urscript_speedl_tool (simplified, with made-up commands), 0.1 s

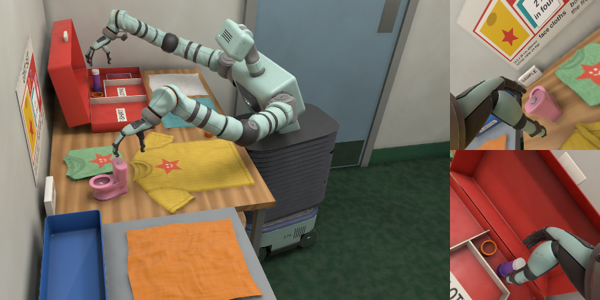R -486 740 1767, 0 100 0, -90 0 -43, 65, tips 13 1 105, 18 78 106, 4 78 105. L -239 748 1112, -11 99 -7, 85 14 51, 72, tips 13 3 105, 17 -82 105, 4 -81 105. Base. Camera 1671, 4 55 84, 100 -7 0

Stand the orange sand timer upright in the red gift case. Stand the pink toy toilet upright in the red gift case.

right: speedl(in_tool([0.202, -0.101, -0.023, -0.01, -0.02, -0.46]), a=5)
right: rq_move(50)
right: set_thumb([0.000, 0.000, 0.000])
right: set_index([0.000, 0.000, 0.000])
right: set_middle([0.000, 0.000, 0.000])
left: speedl(in_tool([0.001, -0.012, 0.004, 0.00, 0.00, 0.00]), a=5)
left: rq_move(30)
left: set_thumb([0.005, -0.018, 0.006])
left: set_index([0.000, 0.022, -0.002])
left: set_middle([0.000, 0.011, 0.000])
set_base([0.000, 0.000, 0.00])
